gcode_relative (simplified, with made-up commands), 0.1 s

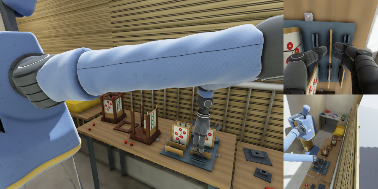R 650 -466 55, -1 1 -100, -98 -20 1, 18, tips 0 -21 176, 15 19 178, -15 20 178. Base. Camera -55 -762 595, 67 68 -31, 70 -71 -4

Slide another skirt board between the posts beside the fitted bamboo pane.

G91 G1 X0.4 Y-0.6 Z-4.7 A0.0 B0.0 C0.0 S18.0
